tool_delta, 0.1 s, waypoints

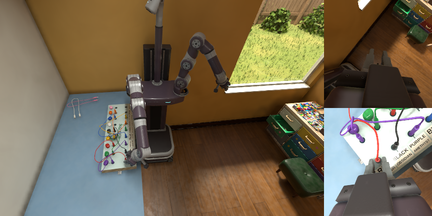R -178 978 493, -52 83 20, 35 0 94, 24. L 542 762 1015, 51 78 36, 59 -1 -81, 25. Base. Camera 1043, 3 70 71, 100 -5 0

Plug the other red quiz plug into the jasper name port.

R500500500500499500506 L500499500500500500500 B500500500
